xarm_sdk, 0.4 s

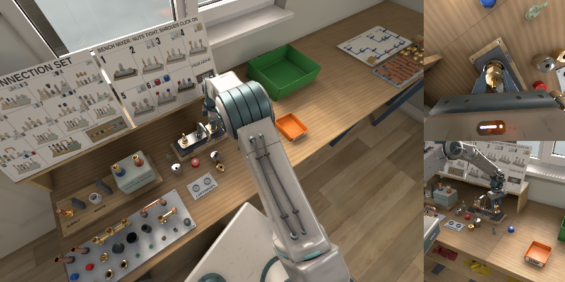R 387 549 81, 0 0 -100, -67 -74 0, 33. Base. Head 41 58. Camera -25 196 798, 40 35 -85, 66 -75 0
arm.set_servo_cartesian([387.0, 549.5, 81.1, -179.8, -0.1, -41.9])
arm.set_gripper_position(254)
base.move(0.0, 0.0, 0.0)
head.move(41.1, 58.0)

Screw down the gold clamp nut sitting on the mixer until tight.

arm.set_servo_cartesian([387.7, 550.3, 82.4, -179.3, -0.1, -43.2])
arm.set_gripper_position(400)
head.move(41.0, 57.9)
